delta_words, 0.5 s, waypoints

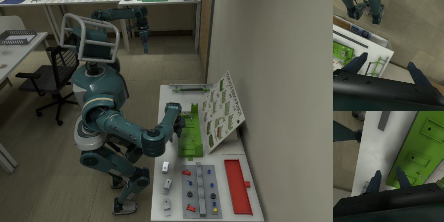R 7 933 812, 0 100 0, 84 -1 55, 41. L -162 651 1318, 0 100 0, -19 0 98, 110. Base. Camera 1007, -3 67 74, 100 4 0

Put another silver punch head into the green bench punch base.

R left 47 down 6 near 135 cw 36 L right 0 tipaway 0 B500500500
